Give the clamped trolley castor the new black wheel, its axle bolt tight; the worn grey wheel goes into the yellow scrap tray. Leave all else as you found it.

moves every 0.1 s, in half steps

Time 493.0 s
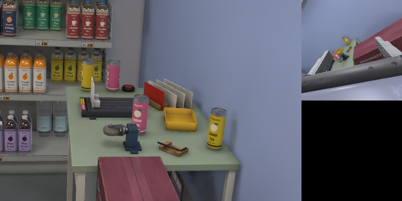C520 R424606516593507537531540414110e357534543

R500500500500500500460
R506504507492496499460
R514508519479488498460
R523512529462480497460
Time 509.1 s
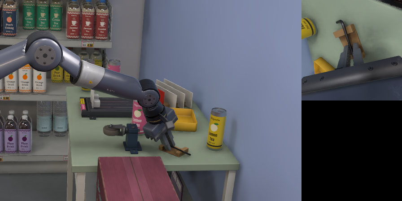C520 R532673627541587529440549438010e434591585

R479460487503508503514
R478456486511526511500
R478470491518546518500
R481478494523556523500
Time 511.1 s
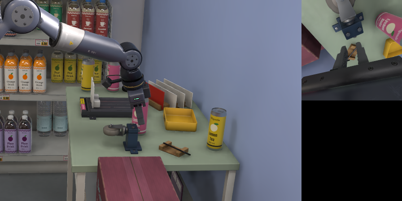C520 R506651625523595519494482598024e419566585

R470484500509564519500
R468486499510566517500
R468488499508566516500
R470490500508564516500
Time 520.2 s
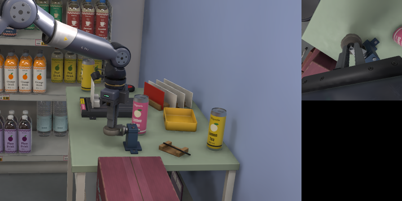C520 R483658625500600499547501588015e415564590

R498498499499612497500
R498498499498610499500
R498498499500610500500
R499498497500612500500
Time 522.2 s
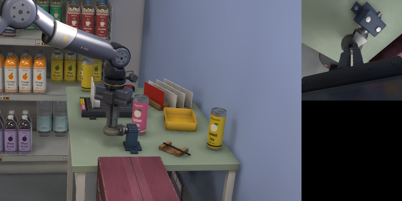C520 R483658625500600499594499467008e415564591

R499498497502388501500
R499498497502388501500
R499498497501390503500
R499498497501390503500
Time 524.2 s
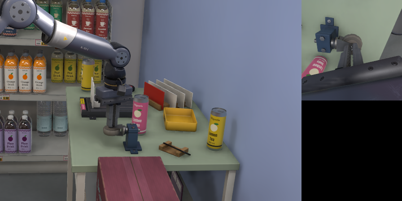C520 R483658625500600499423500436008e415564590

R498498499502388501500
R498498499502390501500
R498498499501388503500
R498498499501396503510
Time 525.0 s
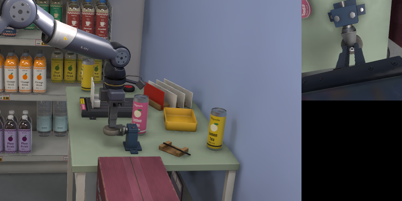C520 R484657625500600500525499403014e415564590

hold
hold
R499498497500548500500
R499498497500594500500
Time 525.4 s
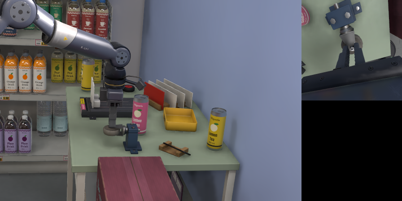C520 R484657625500600499502499400014e415564591

R499498497500608500500
R498498499498610499500
R498498499498612499500
R498498499498612499500
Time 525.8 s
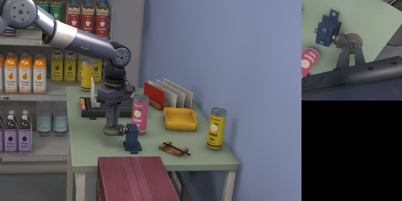C520 R483657625500600499427499431014e415564591

R499498497501610498500
R499498497501610498500
R497498497500612500500
R498498499498612499500
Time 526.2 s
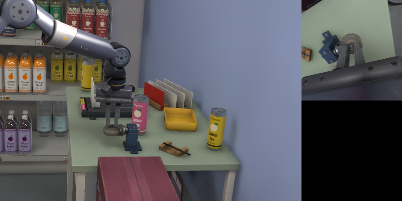C520 R483657625500600500400500507014e415564590

R498498499498610499500
R498498499500612500500
R499500497500612500500
R499500497500612500500
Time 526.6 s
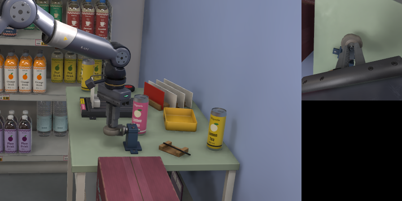C520 R483658625500600499439501579014e415564590

R498498499500612500500
R498498499498610499500
R499498497498610499500
R499498497501610498500
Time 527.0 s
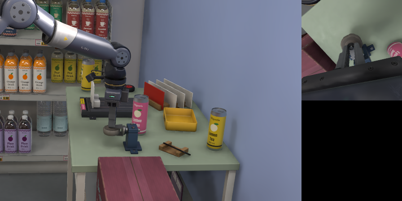C520 R483658625500600499517501599014e415564591

R499498497501612498500
R498498499498612499500
R498498499498610499500
R498498499500610500500
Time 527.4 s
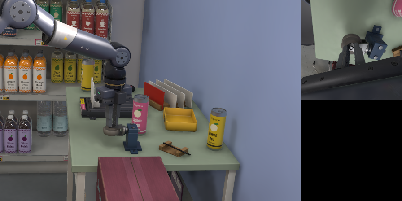C520 R483657625500600499584500554014e415564591

R499498497501612498500
R499498497500614500500
R498498499500610500500
R498498499498610499500
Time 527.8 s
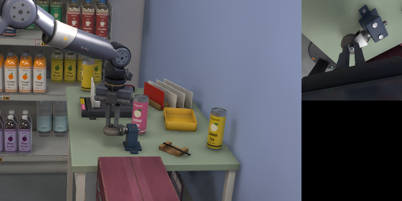C520 R483657625500600500596500473014e415564590

R498498499498612499500
R499498497498604499500
R499498497501566498500
R498498499501524498500
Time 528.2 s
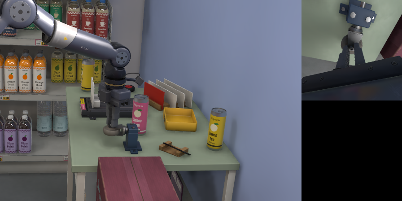C520 R483657625500600500564500423014e415564590

R498498499500504500500
R498500499500500500485
hold
hold
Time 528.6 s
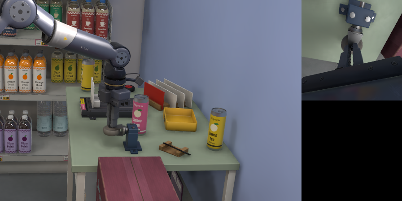C520 R483658625500600500564499423008e415564590

hold
R499498497500492500500
R499498497500454500500
R499498497500412500500
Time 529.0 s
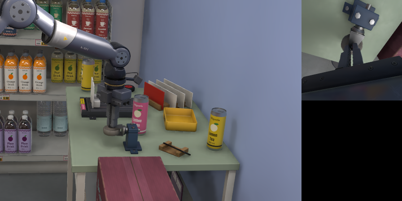C520 R483658625501600500580499440008e415564590

R499498497500392500500
R499498497502388501500
R499498497501388503500
R499498497501388503500
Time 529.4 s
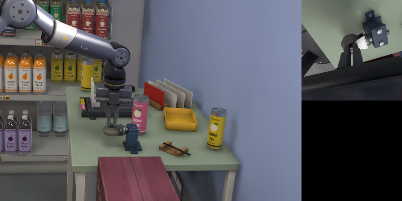C520 R483658625500600499598500518008e415564591

R499498497502388501500
R499498497500388500500
R501498498500390500500
R501498498502388501500
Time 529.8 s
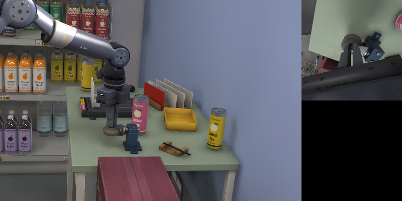C520 R483657625501600499553500585008e415564591

R501498498502388501500
R501498498502388501500
R501498498502388501500
R501498498502390501500
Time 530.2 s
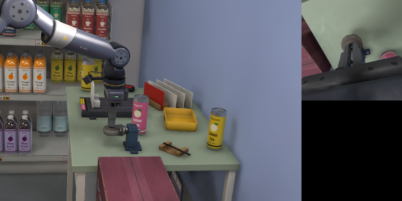C520 R483657625500600499471501596008e415564590

R501498498502390501500
R500498500502390501500
R500498500502388501500
R500498500502388501500
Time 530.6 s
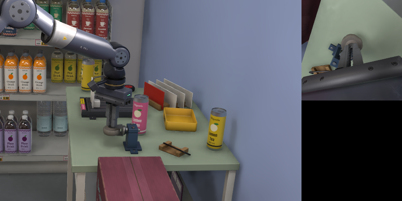C520 R483657625501600499410501543008e415564590

R500498500501388503500
R500498500501388503500
R500498500502390501500
R500498500502388501500
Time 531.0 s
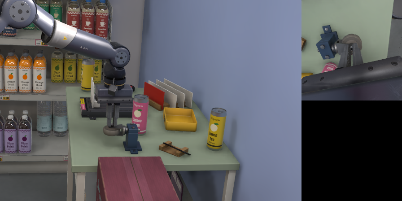C520 R483657625501600499408500462008e415564590

R500498500502388501500
R498498499502390501500
R498498499501390503500
R498498499501388503500
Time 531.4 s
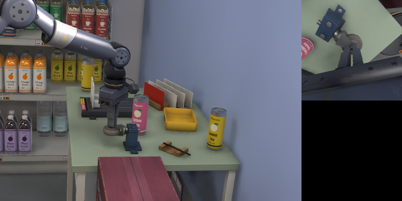C520 R484657625500600499465499406008e415564590

R498498499502388501500
R498498499502396501510
R498498499502436501507
R498498499502476501500
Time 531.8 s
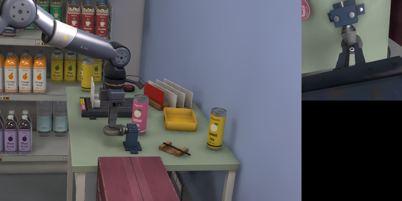C520 R483657625500600500525500403015e415564590

R498498499500496500500
hold
hold
R499498497500546500500
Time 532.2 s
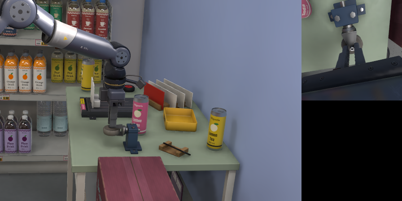C520 R483657625500600499521499402015e415564591

R499498497500594500500
R499498497500610500500
R498498499498610499500
R498498499498612499500
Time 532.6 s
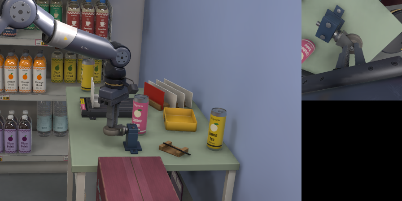C520 R483657625500600499443499418015e415564591

R498498499501610498500
R499498497501610498500
R499498497498612499500
R499498497498610499500
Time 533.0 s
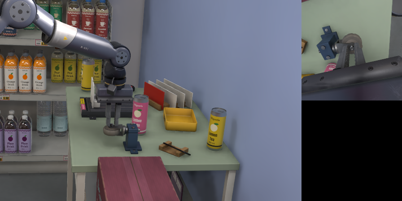C520 R484657625500600499401500487015e415564590

R498498499500610500500
R496498498500612500500
R499498497500612500500
R499498497500612500500
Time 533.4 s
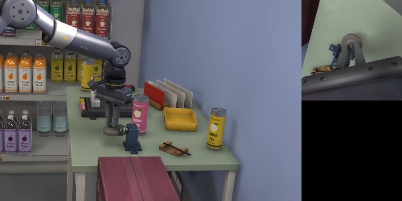C520 R484657625500600500423500564015e415564590

R498498499498612499500
R498500499498612499500
R498498499501612498500
R499498497501610498500
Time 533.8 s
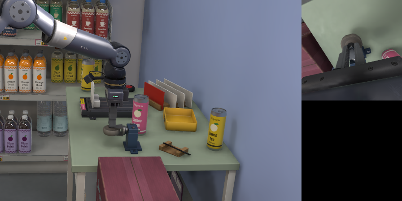C520 R483657625501600500497500600015e415564590

R499498497500612500500
R498500499500612500500
R498498499498612499500
R498498499498612499500
